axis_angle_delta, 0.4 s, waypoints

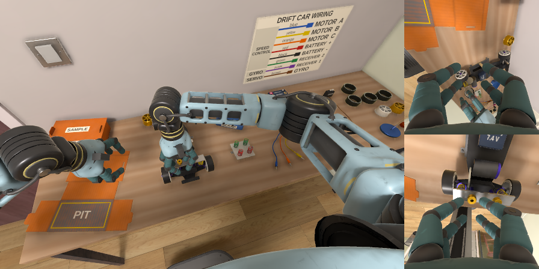R 406 -40 139, -17 -3 -99, 14 -99 0, 25, tips 19 -21 131, 19 21 131, -19 16 131, -19 -17 131. L 437 135 202, 37 -27 -89, 87 -23 43, 36, tips 19 26 131, 19 -26 131, -19 -26 131, -19 26 131. Base. Head -17 53. Camera 125 -21 655, 58 -18 -80, -29 -96 0

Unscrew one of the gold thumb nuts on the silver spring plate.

right position: 0.6 1.5 0.0; rotation: 0.00 0.00 -1.00 59.5; gripper: 2.3; thumb: 0.0 0.1 0.0; index: 0.0 -0.1 0.0; middle: 0.0 0.4 0.0; ring: 0.0 -0.3 0.0
left position: 0.0 0.0 0.0; rotation: 0.98 -0.21 -0.02 0.1; gripper: 3.6; thumb: 0.0 0.0 0.0; index: 0.0 0.0 0.0; middle: 0.0 0.0 0.0; ring: 0.0 0.0 0.0
